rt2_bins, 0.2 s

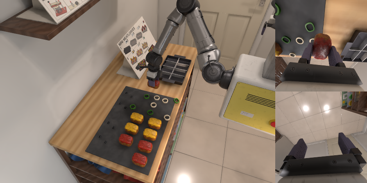R 598 5 300, 0 0 -100, 0 100 0, 94. L 73 566 117, 0 0 -100, 100 -1 0, 48. Base. Camera -783 178 992, 60 36 -72, 47 -88 -5

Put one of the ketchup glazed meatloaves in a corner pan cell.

0 128 128 128 128 128 128 0 166 129 129 128 128 132 135 128 128 128
